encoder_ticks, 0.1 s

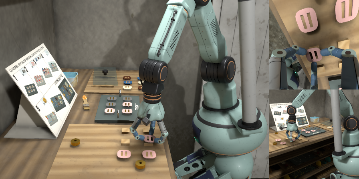R joints -47 18 114 -13 41 102, 279 317 27, 0 -1 -100, 71 -71 1, 40, tips 0 -30 133, 23 14 132, -24 14 132. Torso joints 150. Base. Camera 361 1170 539, -3 -93 -36, -100 2 3
1509,2250,3347,1897,2518,3205,40,0,-30,133,23,14,132,-24,14,132,150,0,0,2048

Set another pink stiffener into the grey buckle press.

1505,2220,3336,1906,2558,3196,25,0,-28,133,22,11,131,-21,12,130,150,0,0,2048
